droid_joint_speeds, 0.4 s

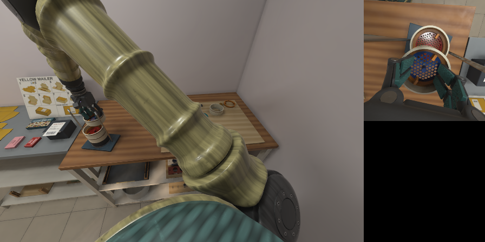R joints 132 -13 -1 80 12 -52 53, 871 -90 185, 0 0 -100, 78 63 0, 68. Torso joints 674. Base. Head -44 43. Camera 109 -57 678, 53 -51 -68, -69 -72 0

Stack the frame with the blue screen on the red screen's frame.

[0.06, 0.00, 0.13, 0.11, -0.10, 0.07, 0.14, 0.39, 0.003, 0.000, 0.000, 0.000, 0.00, 0.00]
